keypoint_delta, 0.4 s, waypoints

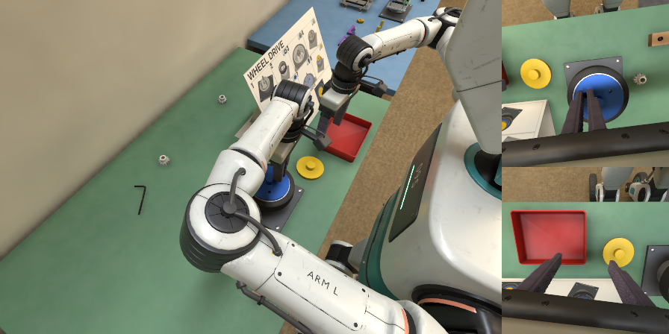R 234 636 575, 0 100 0, -64 0 -77, 95. L 77 621 409, 0 100 1, -50 1 -87, 8. Base. Camera 730, 0 82 57, 100 0 0

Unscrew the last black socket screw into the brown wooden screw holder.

R499500500501500499501500499 L500499500520500505477500494 B500500500
